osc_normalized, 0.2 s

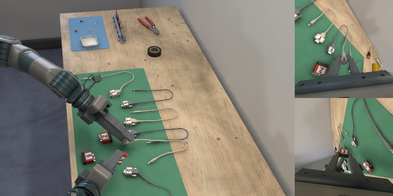R 791 -216 84, 49 80 -36, -49 -9 -87, 39. L 845 -102 47, 67 -37 -64, 40 -55 73, 30. Camera 712 -878 908, 18 73 -66, 98 -21 4

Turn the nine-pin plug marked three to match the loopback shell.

[0.000, 0.000, 0.000, 0.000, 0.000, 0.000, 0.55, 0.005, 0.010, 0.004, -0.211, 0.018, 0.057, 1.00]
